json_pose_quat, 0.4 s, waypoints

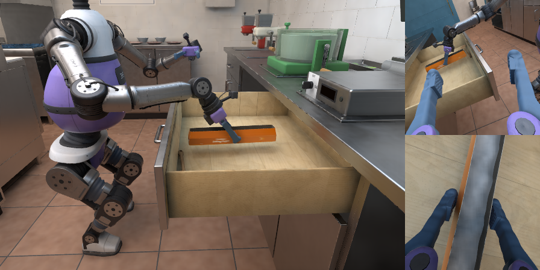R 640 -394 64, 58 4 -81, 7 -100 0, 46. L 473 116 273, -20 -98 -10, -98 21 -7, 100. Camera 501 -1210 428, 3 91 -41, 100 -4 0
{"right": {"position": [0.640, -0.394, 0.064], "rotation": [0.010, -0.951, -0.032, -0.307], "gripper": 0.046}, "left": {"position": [0.473, 0.116, 0.273], "rotation": [0.506, 0.448, -0.590, 0.443], "gripper": 0.100}}

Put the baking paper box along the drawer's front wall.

{"right": {"position": [0.605, -0.330, 0.063], "rotation": [0.086, -0.915, -0.260, -0.297], "gripper": 0.036}, "left": {"position": [0.472, 0.116, 0.273]}}
